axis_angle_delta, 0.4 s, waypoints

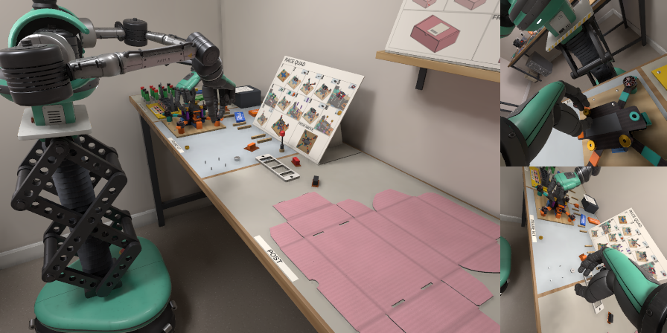R 385 -366 185, 1 0 -100, 64 77 1, 23, tips 15 28 124, 23 66 125, 6 66 125, -10 41 66, -21 39 60. L 421 38 92, 0 0 -100, 97 25 0, 19, tips 14 -28 124, 24 -63 125, 6 -62 124, -11 -43 55, -22 -42 51. Base. Camera 62 -1199 494, 41 79 -47, 89 -46 -1

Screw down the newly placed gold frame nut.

right position: 0.0 0.1 0.0; rotation: -0.97 -0.21 -0.11 0.1; gripper: 2.4; thumb: 0.0 0.0 0.0; index: 0.0 0.0 0.0; middle: 0.0 0.0 0.0; ring: 0.0 0.0 -0.1; little: 0.0 0.0 0.0
left position: 0.0 0.1 0.0; rotation: 0.00 0.00 1.00 47.6; gripper: 1.9; thumb: 0.1 -0.1 0.0; index: 0.0 0.1 0.0; middle: 0.0 0.0 0.0; ring: 0.0 0.0 0.0; little: 0.0 0.0 0.0
base: 0.0 0.0 0.0
